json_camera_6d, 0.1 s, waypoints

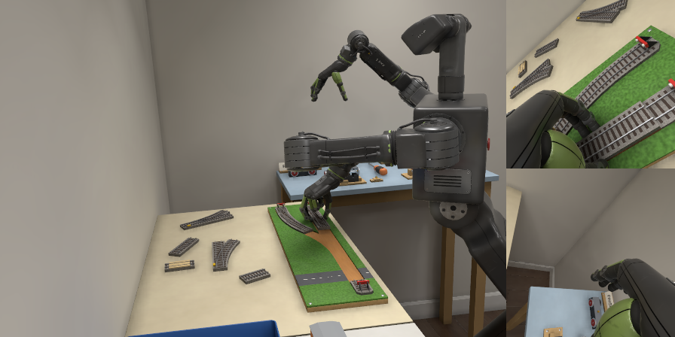R 279 -258 1777, 7 97 25, -91 -4 41, 96, tips 15 -12 123, 21 106 124, 4 106 125, -13 107 122, -28 104 102. L 202 151 1532, 7 97 25, 99 -9 9, 34, tips 15 -21 124, 24 -70 125, 6 -70 125, -10 -42 56, -22 -42 51. Base. Camera 572, -7 -97 -25
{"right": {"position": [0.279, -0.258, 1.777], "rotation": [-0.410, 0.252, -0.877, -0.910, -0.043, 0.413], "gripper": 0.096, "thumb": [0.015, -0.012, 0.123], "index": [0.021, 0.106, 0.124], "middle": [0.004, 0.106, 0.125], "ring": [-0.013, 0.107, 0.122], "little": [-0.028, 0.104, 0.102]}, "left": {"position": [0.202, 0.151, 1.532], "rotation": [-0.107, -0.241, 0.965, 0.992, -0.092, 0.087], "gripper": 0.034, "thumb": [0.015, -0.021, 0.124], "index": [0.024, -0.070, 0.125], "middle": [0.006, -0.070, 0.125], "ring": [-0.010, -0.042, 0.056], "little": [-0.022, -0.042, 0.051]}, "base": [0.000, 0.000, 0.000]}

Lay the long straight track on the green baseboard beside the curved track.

{"right": {"position": [0.278, -0.258, 1.777], "rotation": [-0.410, 0.253, -0.876, -0.910, -0.044, 0.413], "gripper": 0.096, "thumb": [0.015, -0.012, 0.123], "index": [0.021, 0.106, 0.124], "middle": [0.004, 0.106, 0.125], "ring": [-0.013, 0.107, 0.122], "little": [-0.028, 0.104, 0.102]}, "left": {"position": [0.202, 0.149, 1.534], "rotation": [-0.098, -0.238, 0.966, 0.992, -0.095, 0.077], "gripper": 0.020, "thumb": [0.015, -0.024, 0.124], "index": [0.024, -0.069, 0.125], "middle": [0.006, -0.069, 0.125], "ring": [-0.011, -0.042, 0.056], "little": [-0.021, -0.041, 0.052]}, "base": [0.001, -0.001, 0.000]}
